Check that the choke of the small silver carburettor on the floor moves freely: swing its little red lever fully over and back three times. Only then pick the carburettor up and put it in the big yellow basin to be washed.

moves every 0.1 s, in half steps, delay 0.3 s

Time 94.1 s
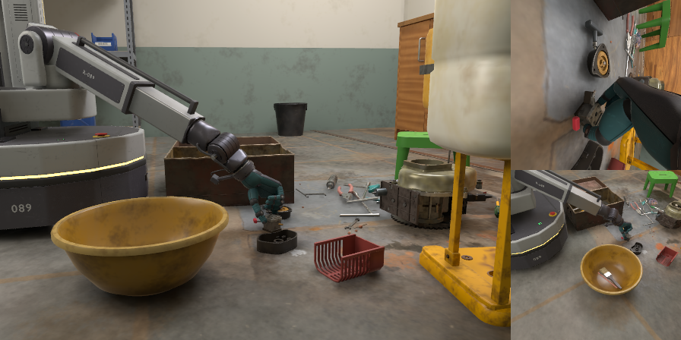C511 R510586517525581448574519565017t515522622i515571623m506536587r491531579l482533570e459526532

Rt502522493m500498496r500499496l502499496
Rt502524492i503478494m500498496r500499496l502500496
Rm500499496r500499496l501499496
Rm501499496r500499496l501499496
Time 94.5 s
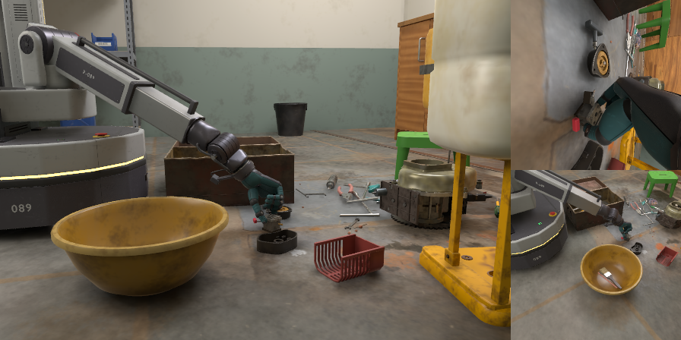C511 R510586517525581448574519565012t515523622i515565622m506534583r492530575l483531566e459526532

Rm501499496r500499496l501499496
Rm500499496r500499496
R500492500m500499496r500499496l500500498
R500478500m500499496r500499496l500500498
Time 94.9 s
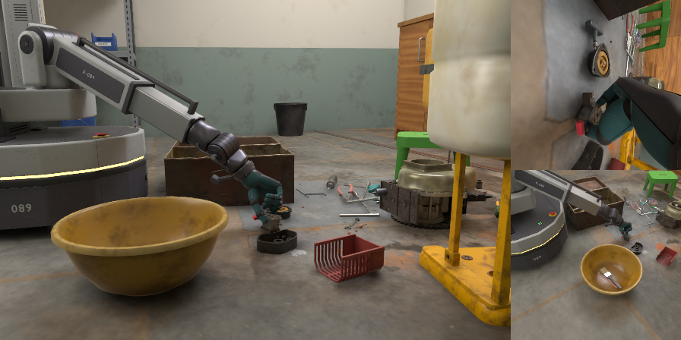C511 R510586517525581448574519565011t515524622i516565622m507533578r492529571l484530561e459526532

R496462495497498499500
R492448488m500500497r500500497l500501499
R483440476499496498500
R471434461496492495500
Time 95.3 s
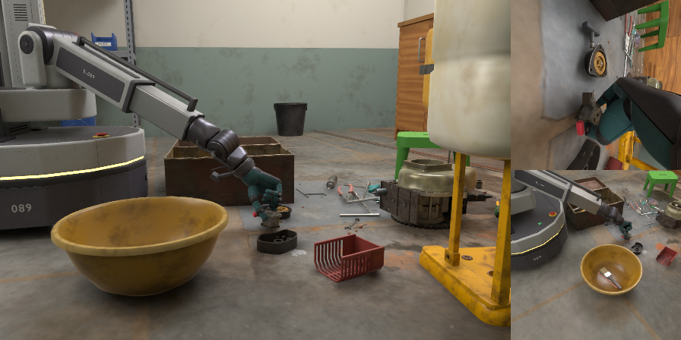C511 R510581516526581447574519565010t515524622i516565622m507532573r492528567l483530558e458523532

R461432446494490494500m500500498r500501498
R453434434494490494500
R448438427492490494500
R445442424492492494500
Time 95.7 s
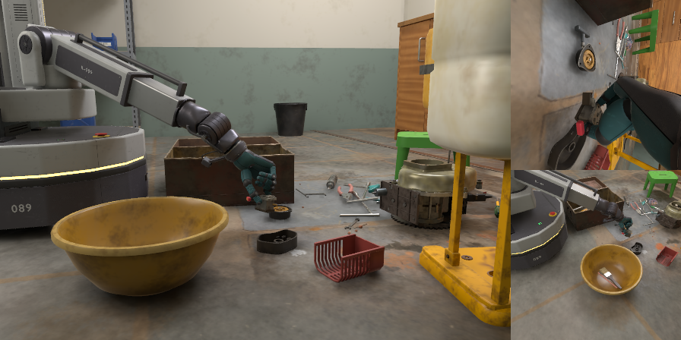C511 R504567508531579447571518568010t515524622i516565622m507532571r492528566l483531557e451511525

R443446423493494498500
R441450419496494499500
R439458418496492501500
R438464416498492501500
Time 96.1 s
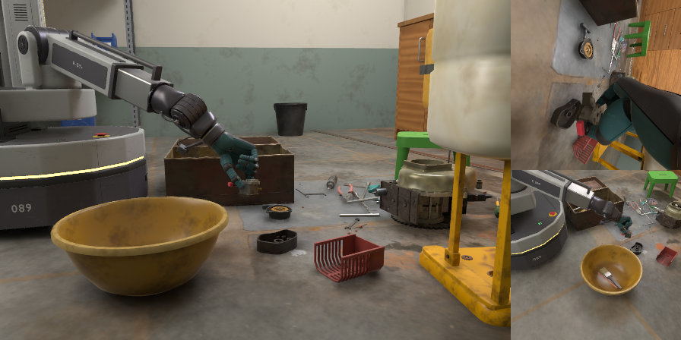C511 R492554492538575445567519572010t515524622i516565622m507532570r492529565l483531557e438501512

R437474414500490500500
R437486412503490501500
R439502420501490502500
R447518430501490502500
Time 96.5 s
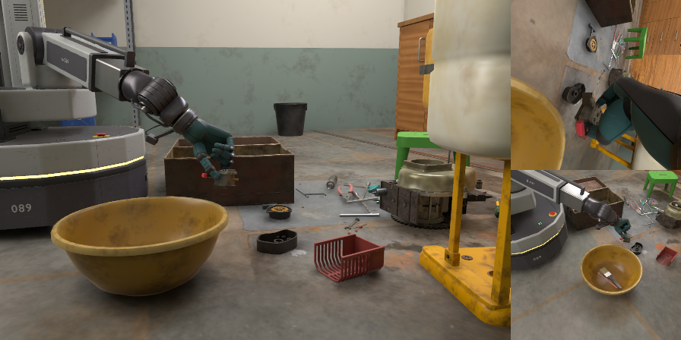C511 R479546474542574447561519577010t515524622i516565622m507532570r492529565l483531557e427495495

R461528444501492502500
R472530457499494503500
R482522474
R492510490
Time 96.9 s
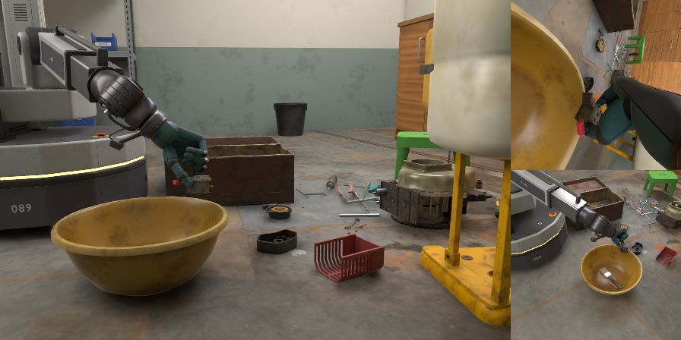C511 R467549458546574452555519581010t515524622i516565622m507532570r492529565l483531557e418497478

hold
hold
R500498500
Rt503523493r500500498
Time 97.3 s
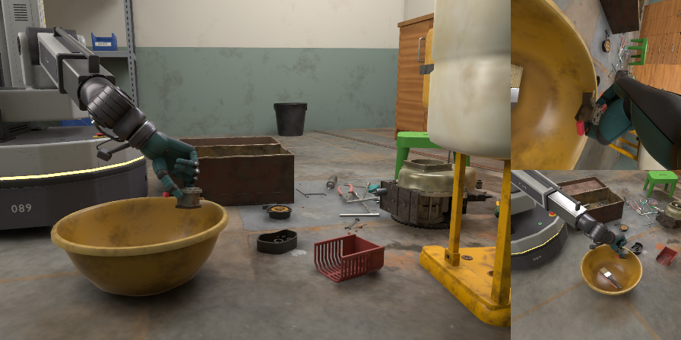C511 R465552455546575452554519582010t515524622i516565622m507532570r492529565l483531557e416500475

hold
hold
R500498500
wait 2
R496512495501502502500
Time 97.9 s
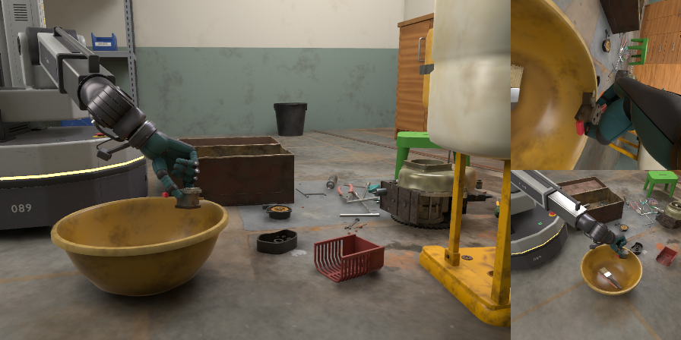C511 R465552455546575452554520582010t516524622i516565622m507532570r492529564l483531557e416500475

R492528488503504503500
R488540485504504505500
R485548482504506505500
R479556478504508505500
R476564475505510507500
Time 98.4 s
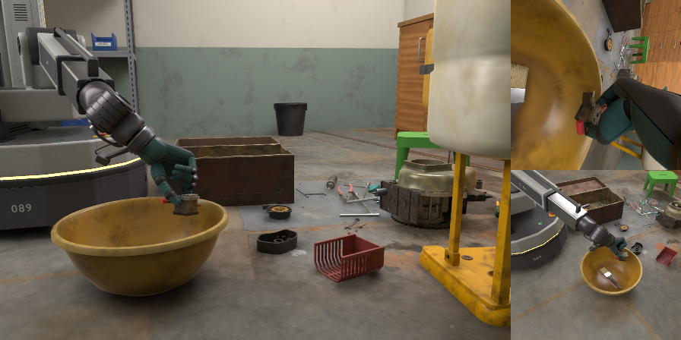C511 R463557453543576452555519581010t516524622i516565622m507532570r492529564l483531557e416504473

R479562476505510507500
R483560481505508507500
R487552488504506505500
R494544494
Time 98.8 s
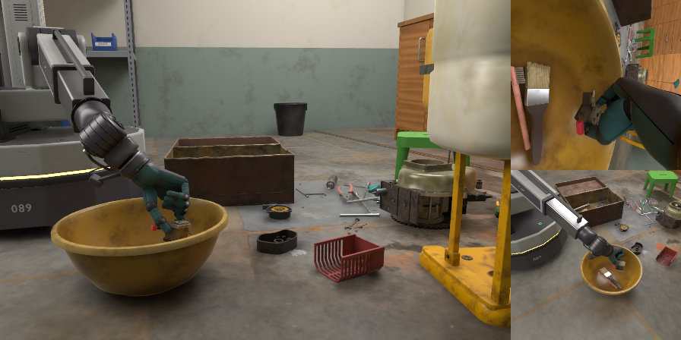C511 R459571447537580452560519578010t516524622i516565622m507532570r492529564l483531557e414514468

R497534497
R498524501
R501512502
hold
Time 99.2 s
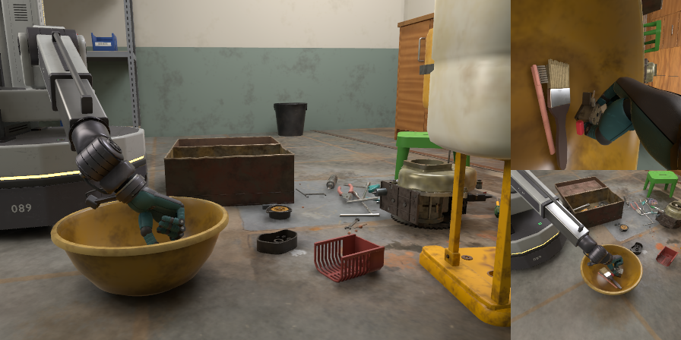C511 R457581445534581453562518577010t516524622i516565622m507532570r492529564l483531557e414523466

hold
hold
R499502498
R499506498t505523493
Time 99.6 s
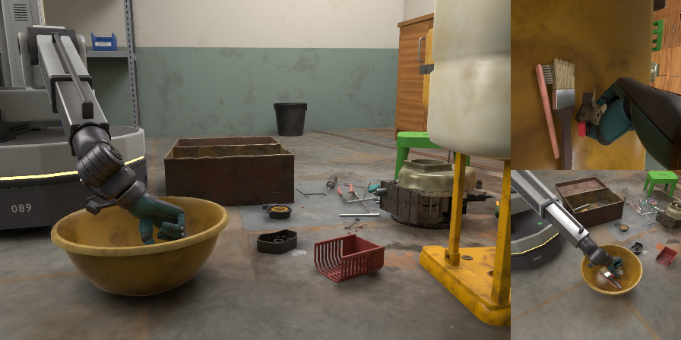C511 R457583446534581453562519577010t514524622i516565622m507532570r492529564l483531557e414524466

R500500500
R500498500
hold
hold
